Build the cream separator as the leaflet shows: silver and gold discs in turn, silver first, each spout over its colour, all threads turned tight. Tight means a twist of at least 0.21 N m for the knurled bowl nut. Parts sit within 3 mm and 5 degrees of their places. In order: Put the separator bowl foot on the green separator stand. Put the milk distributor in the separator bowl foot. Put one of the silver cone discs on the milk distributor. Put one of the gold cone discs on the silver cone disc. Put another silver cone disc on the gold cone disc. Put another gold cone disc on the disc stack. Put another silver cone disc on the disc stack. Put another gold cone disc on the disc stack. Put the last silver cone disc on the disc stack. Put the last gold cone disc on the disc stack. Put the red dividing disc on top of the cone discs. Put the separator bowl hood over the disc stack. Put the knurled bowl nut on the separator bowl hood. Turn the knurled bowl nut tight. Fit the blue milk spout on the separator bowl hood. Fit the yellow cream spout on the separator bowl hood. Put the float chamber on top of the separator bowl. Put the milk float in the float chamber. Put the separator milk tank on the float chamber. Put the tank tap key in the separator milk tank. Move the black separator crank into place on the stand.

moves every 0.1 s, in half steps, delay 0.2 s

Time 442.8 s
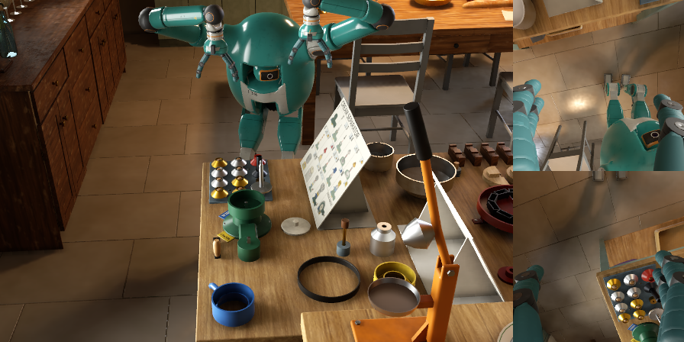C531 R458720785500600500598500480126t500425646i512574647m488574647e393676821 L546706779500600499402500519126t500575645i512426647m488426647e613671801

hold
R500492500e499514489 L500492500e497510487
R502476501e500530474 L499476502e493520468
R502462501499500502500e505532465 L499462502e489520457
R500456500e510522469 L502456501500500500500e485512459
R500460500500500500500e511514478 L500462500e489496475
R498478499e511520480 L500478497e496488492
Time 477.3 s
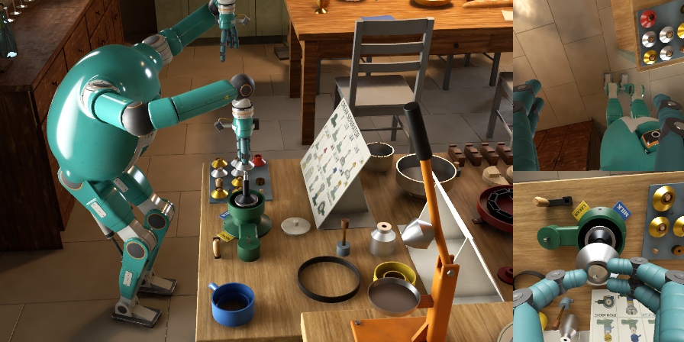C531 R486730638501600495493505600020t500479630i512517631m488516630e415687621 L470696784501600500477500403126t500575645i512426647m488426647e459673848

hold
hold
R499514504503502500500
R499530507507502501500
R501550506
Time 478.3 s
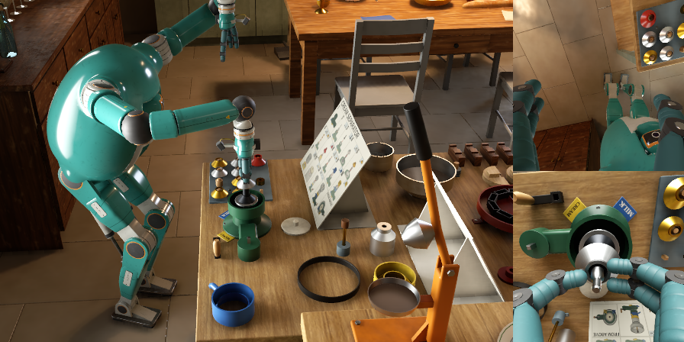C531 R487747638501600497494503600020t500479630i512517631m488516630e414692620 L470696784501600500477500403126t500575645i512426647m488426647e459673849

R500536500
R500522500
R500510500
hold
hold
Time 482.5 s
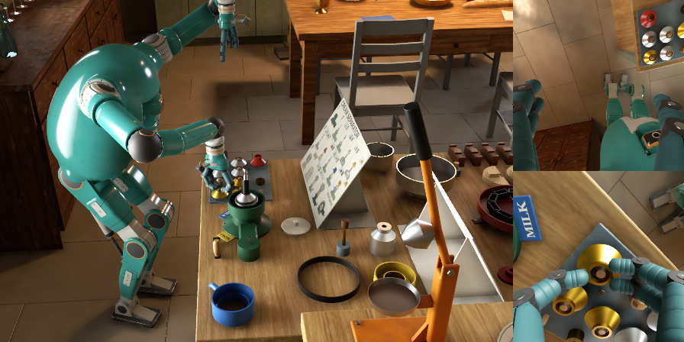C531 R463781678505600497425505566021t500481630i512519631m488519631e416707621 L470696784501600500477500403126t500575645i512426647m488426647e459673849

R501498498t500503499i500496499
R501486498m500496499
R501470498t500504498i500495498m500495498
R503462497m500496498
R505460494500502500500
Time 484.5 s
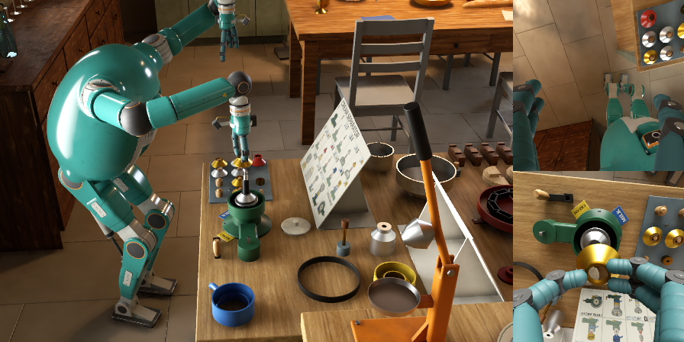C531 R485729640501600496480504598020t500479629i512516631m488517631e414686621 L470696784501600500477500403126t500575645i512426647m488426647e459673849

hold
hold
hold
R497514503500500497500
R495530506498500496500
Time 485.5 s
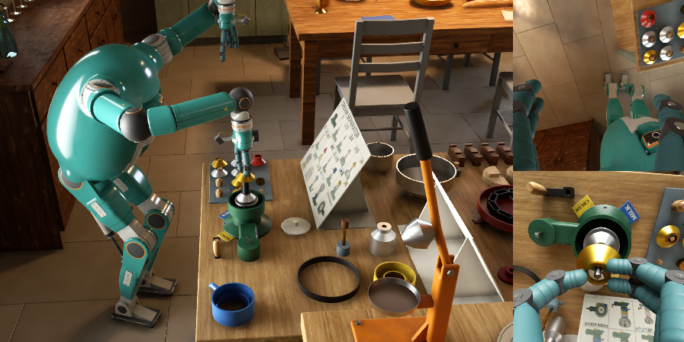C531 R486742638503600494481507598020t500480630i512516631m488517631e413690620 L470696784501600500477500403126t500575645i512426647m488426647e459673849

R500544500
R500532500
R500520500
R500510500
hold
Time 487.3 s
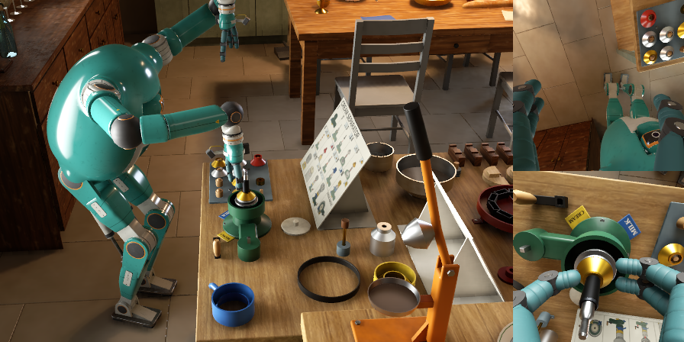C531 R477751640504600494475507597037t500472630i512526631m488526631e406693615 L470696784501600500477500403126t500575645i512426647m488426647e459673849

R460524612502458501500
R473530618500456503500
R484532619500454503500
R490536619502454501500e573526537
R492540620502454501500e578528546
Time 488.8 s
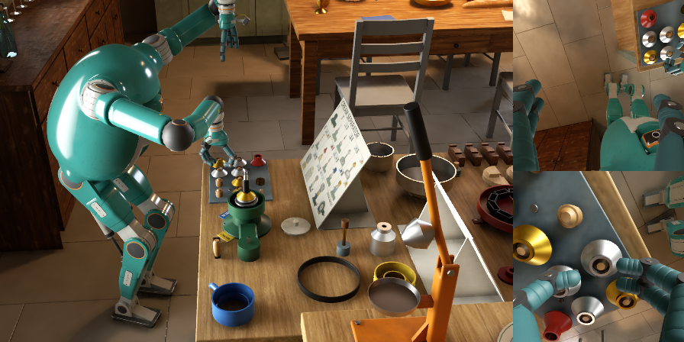C531 R461777712506600498411506544037t500472630i512526631m488526631e437710641 L470696784501600500477500403126t500575645i512426647m488426647e459673849

hold
R500506500499500502500t500507500i500495500m500494500
R500514500
R500516500i500495500
R500512500i500495500m500494500
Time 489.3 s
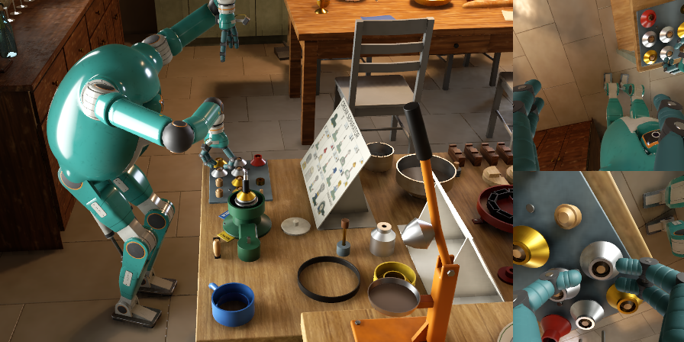C531 R461779712505600498411506544032t500475630i512524631m488524631e437711642 L470696784501600500477500403126t500575645i512426647m488426647e459673849

R500508500i500495500m500494500
Rt500502500i500495500
Rt500498500i500498500m500499500
Rt500501499i500499499m500498499
Rt500502498i500498498m500497498
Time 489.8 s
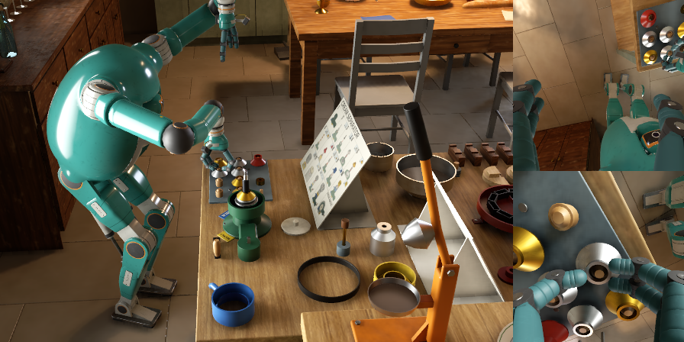C531 R461781712505600498410505544022t500479630i512518631m488517631e437713642 L469696784501600500477500403126t500575645i512426647m488426647e459673849

hold
Rt500503499i500497499m500496499
Ri500496499
R501498498t500504499m500496499
R503486497t500504498m500495498
R503472497t500505497i500495498m500494498
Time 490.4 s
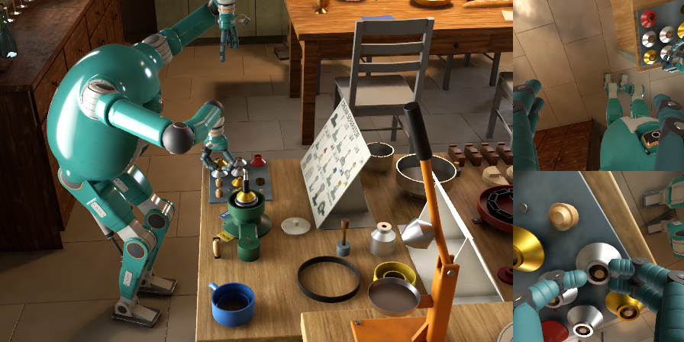C531 R461781712505600498411505544021t500479629i512518630m488517631e437713642 L470696784501600500477500403126t500575645i512426647m488426647e459673849

R501466498t500505498i500496499m500495499
R502466494
R507460479500506500500m500496498
R513452462500512500500
R520438441500522503500
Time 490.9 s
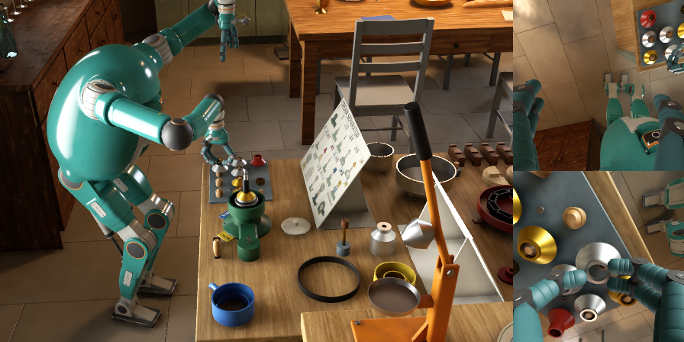C531 R462773711505600498411506545021t500479630i512517631m488516631e437709641 L470696784501600500477500403126t500575645i512426647m488426647e459673849

R527428426499530502500
R529422418500538500500
R530422416500542500500
R531424412500546500500e459450468
R533426410500550500500e459454471
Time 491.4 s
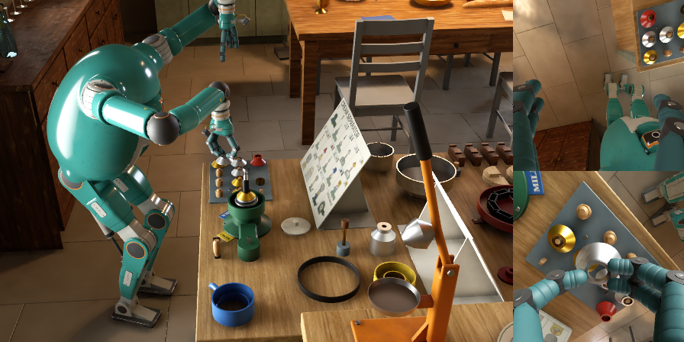C531 R468755693504600497425505566021t500479630i512517631m488516631e429699631 L470696784501600500477500403126t500575645i512426647m488426647e459673849

R531426409500550500500
R532430407499550502500
R533436403497548500500
R535442401498544499500
R534454396500540500500
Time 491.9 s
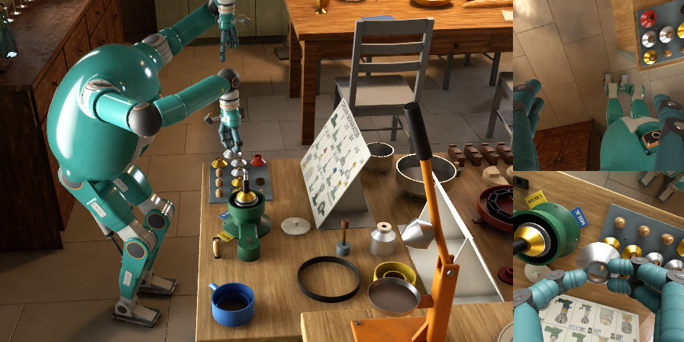C531 R476736669502600496462505592021t500479630i512517631m488516631e419688624 L470696784501600500477500403126t500575645i512426647m488426647e459673849

R534468396500534500500
R530494403497524500500
R525514419497514500500t500506497i500495498m500495498e497502500
R515526450
R508524478498502499500
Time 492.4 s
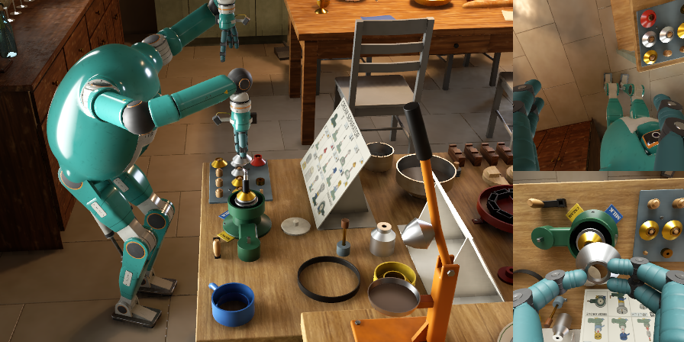C531 R485728642500600495492505600021t500479630i512517631m488516631e415686622 L470696784501600500477500403126t500575645i512426647m488426647e459673849

R502516494t500505497i500496498
Rm500496498
hold
hold
R502514504498500499500
R502530507
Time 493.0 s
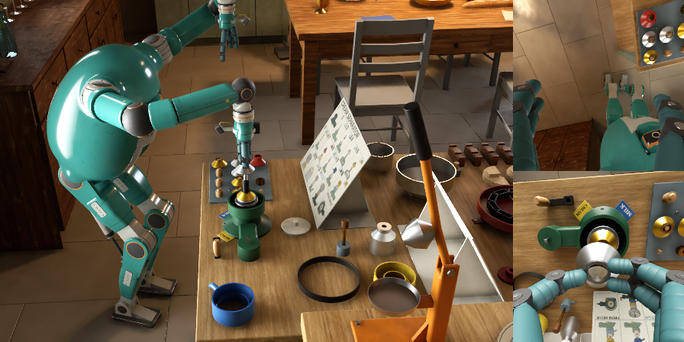C531 R487732637500600495494505600021t500479630i512517631m488516631e415687621 L470696784501600500477500403126t500575645i512426647m488426647e459673849

R501546506
R500556503
R500564500
R500562500
R500552500
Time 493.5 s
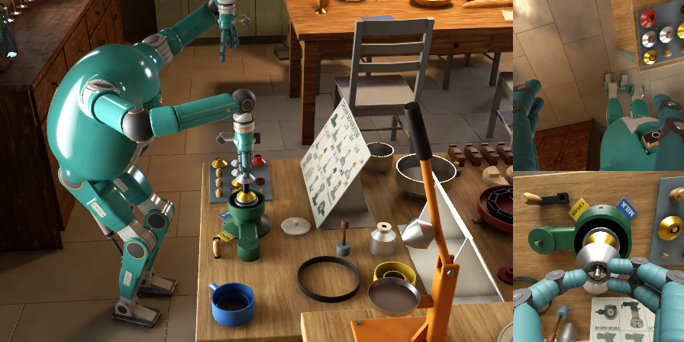C531 R487743638501600494494506600021t500479630i512517631m488516631e415690621 L470696784501600500477500403126t500575645i512426647m488426647e459673849

R500542500
R500530500
R500520500
R500510500
Re500496500
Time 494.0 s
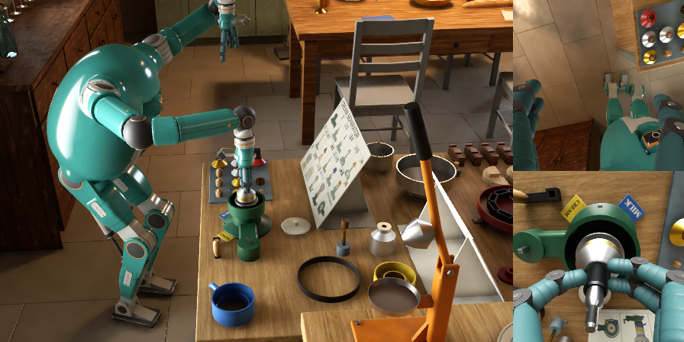C531 R487754638501600494494506600021t500479630i512517631m488516631e415696620 L470696784501600500477500403126t500575645i512426647m488426647e459673849

hold
hold
Rt500504498i500497499m500497498
R500498500t500501500i500499500m500499500
Rt500499500i500501500m500501500
R500496500t500498500i500502500m500502500
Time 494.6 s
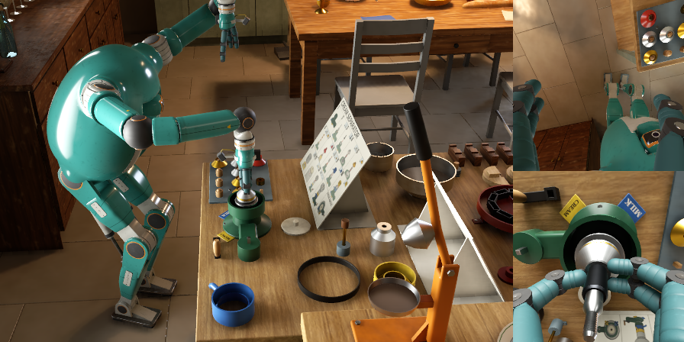C531 R487755638501600494494506600021t500479630i512517631m488516631e415696620 L470696784501600500477500403126t500575645i512426647m488426647e459673849

R500488500t500496500i500504500m500504500
R506478502t500493500i500508500m500510500
R523476506501494498500t500495500
R540480515500488500500
R545490530500482500500
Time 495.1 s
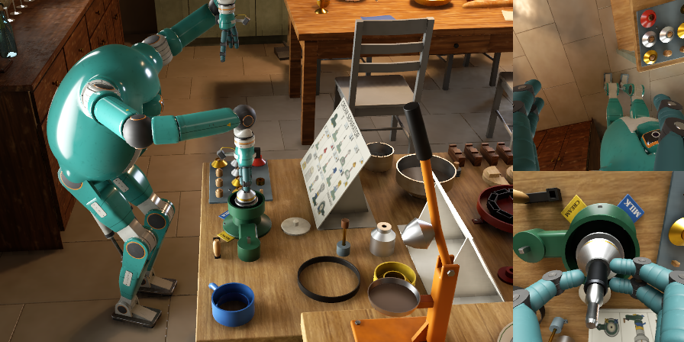C531 R487752638501600494494506600028t500475630i512521631m488520631e415695620 L470696784501600500477500403126t500575645i512426647m488426647e459673849

R540502549500476500500m500500499
R516518568500466500500t500501500e526506522
R491532583500456500500e512508510
R469546591500448500500e500512500
R455556595500444500500e501524498
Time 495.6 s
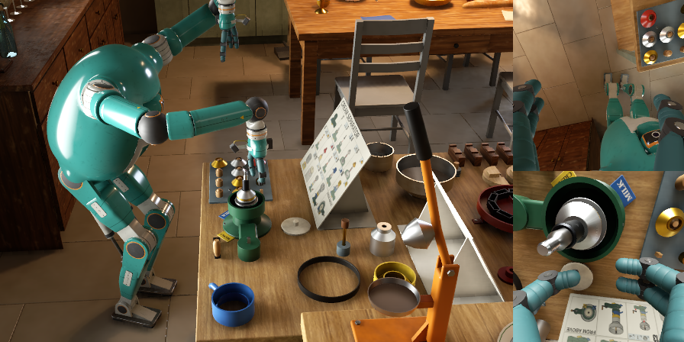C531 R496751649502600495474505596037t500472630i512526631m488526631e424696627 L470696784501600500477500403126t500575645i512426647m488426647e459673849

R451558591501446498500e501526498
R451564584500452500500
R458566567500464500500
R468566549502476501500
R481552526
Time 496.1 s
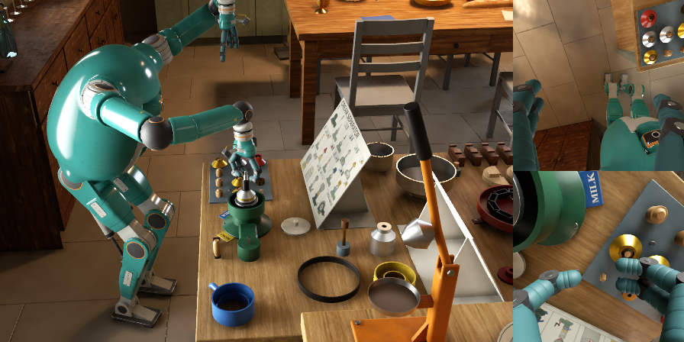C531 R485766673505600496433506574036t500473630i512526631m488526630e425701627 L470696784501600500477500403126t500575645i512426647m488426647e459673849

R494536508
R500518500
R500506500
hold
hold
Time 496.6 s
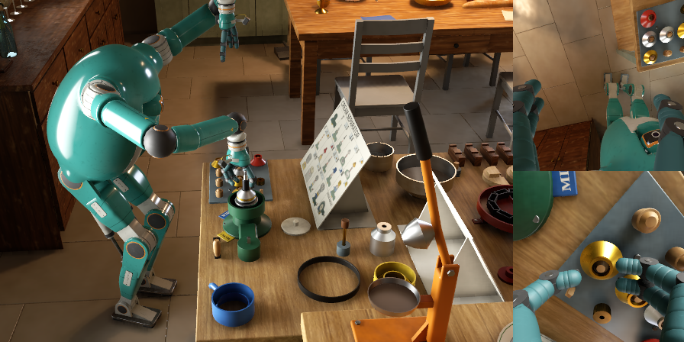C531 R481778679505600497425506566036t500473630i512526631m488526630e426708628 L470696784501600500477500403126t500575645i512426647m488426647e459673849

R500508500t500505500i500494500m500495501
R500514500m500495501
R501516498500498500500m500495500
R501512498t500503500i500494500m500494500
R498508499i500494500m500494500
Rt500502500m500495500
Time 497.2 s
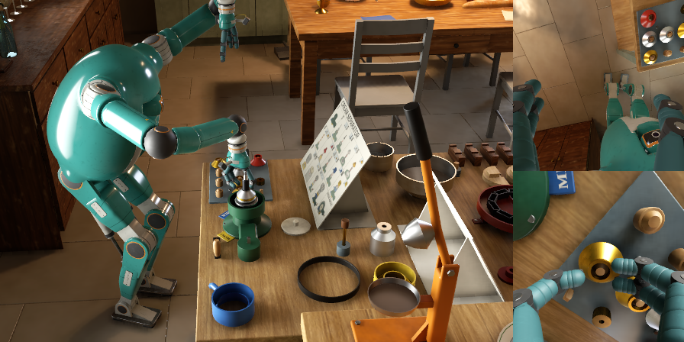C531 R481780679505600497425505566027t500477630i512521631m488521631e426709629 L470696784501600500477500403126t500575645i512426647m488426647e459673849

R501502498t500503500i500500499m500500499
Rt500500499i500499499m500498499
Rt500502498i500497498m500497498
Ri500496499
hold
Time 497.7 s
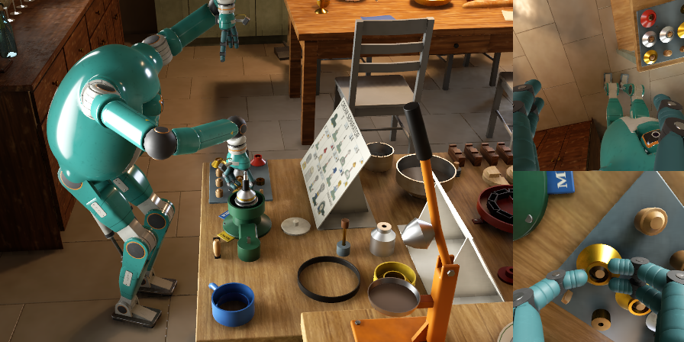C531 R481781679505600497425506566021t500480630i512518631m488518631e426709629 L470696784501600500477500403126t500575645i512426647m488426647e459673849

Rt500502499i500496499m500496499
R501500498t500503499
R501486498t500504499i500495499m500495499
R501472498t500505498
R501462496t500506497i500494498m500494498
R501460493500502500500t500507497
R503448484500506500500
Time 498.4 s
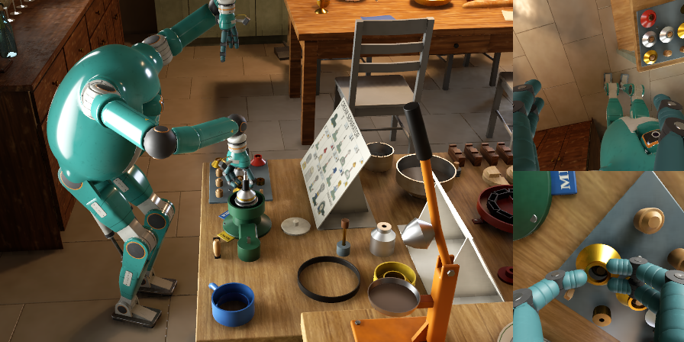C531 R481778679505600497425506566020t500479630i512516631m488517631e426708628 L470696784501600500477500403126t500575645i512426647m488426647e459673849

R506434471500512500500e486460489
R509418458500520500500
R509404448500526500500
R509400442502530501500
R510398438500534500500
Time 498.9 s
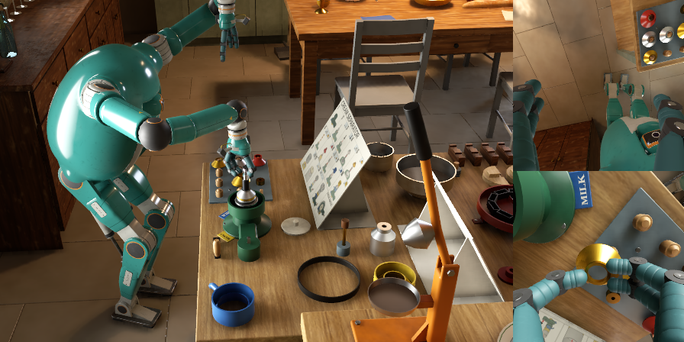C531 R482762673505600497431506572020t500479630i512516631m488516631e423699626 L470696784501600500477500403126t500575645i512426647m488426647e459673849

R509402432500534500500
R510408428500532500500e485458496
R511422421499528502500e485464496
R511440418499524502500e488474498
R508474424500518500500
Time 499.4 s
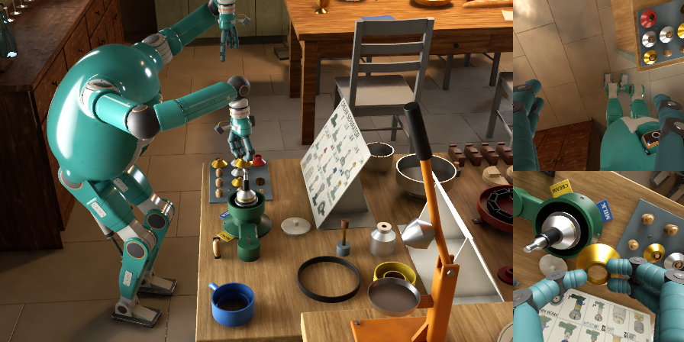C531 R485736656504600496455505589020t500479630i512516631m488516631e417688623 L470696784501600500477500403126t500575645i512426647m488426647e459673849

R507506435500510500500
R503522458
R502522481
R502514494
R501506498
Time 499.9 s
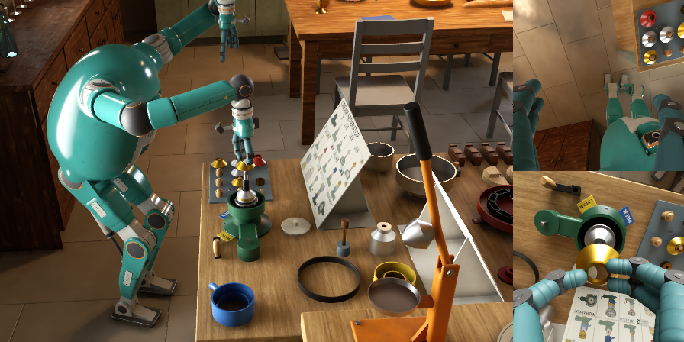C531 R487730638502600496467504594020t500479630i512516631m488516631e414686621 L470696784501600500477500403126t500575645i512426647m488426647e459673849

R500500500498500499500
hold
hold
R499512504499500502500
R496526507497500503500
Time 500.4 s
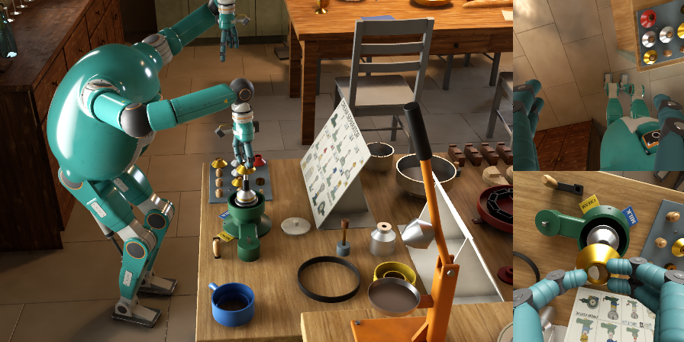C531 R487732637503600495467505594020t500479630i512516631m488516631e414687621 L470696784501600500477500403126t500575645i512426647m488426647e459673849

R498542506
R500554503
R500560500
R500560500
R500548500
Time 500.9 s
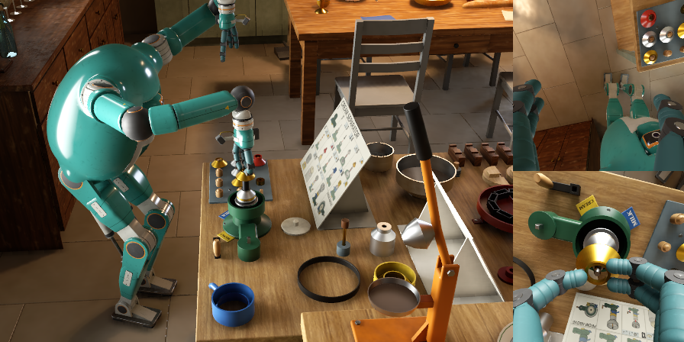C531 R486740638502600494467506594020t500479630i512516631m488516631e414690620 L470696784501600500477500403126t500575645i512426647m488426647e459673849

R500538500e497508497
R500526500
R500516500
R500508500
hold
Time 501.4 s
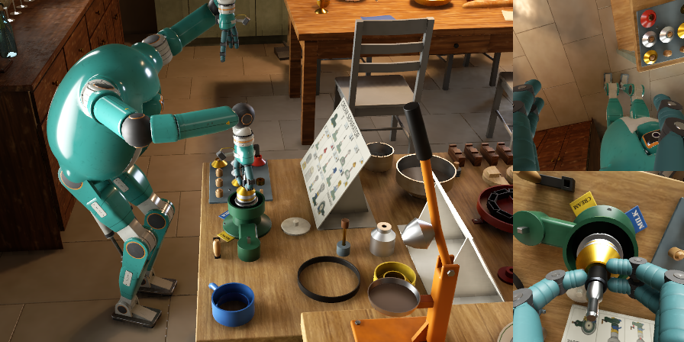C531 R486752638502600494467506594020t500479630i512516631m488516631e414694619 L470696784501600500477500403126t500575645i512426647m488426647e459673849

hold
Rt500505497i500496498m500496498
R500498500t500502499i500498499m500498499
R500496500t500499500i500501500m500501500
R500494500t500498500i500502500m500502500
R498488499t500496500i500504500m500504500
